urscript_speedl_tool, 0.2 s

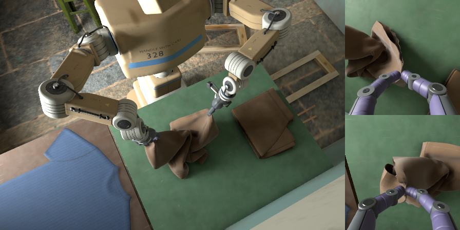R -77 962 220, 18 98 7, 92 -19 33, 0, tips 0 -4 145, 0 12 146. L 184 963 350, -19 98 -10, 68 21 70, 0, tips 0 6 147, 0 -11 148. Base. Camera 1159, 1 94 33, 100 -1 0

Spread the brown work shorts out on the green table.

speedl(in_tool([0.000, 0.003, -0.118, -0.06, -0.07, -0.08]), a=5) # right
rq_move(255) # right
set_thumb([0.000, 0.000, 0.000]) # right
set_index([0.000, 0.000, 0.000]) # right
speedl(in_tool([-0.011, 0.032, -0.124, 0.07, -0.08, 0.33]), a=5) # left
rq_move(255) # left
set_thumb([0.000, 0.000, 0.000]) # left
set_index([0.000, 0.000, 0.000]) # left
set_base([0.000, 0.000, 0.00])
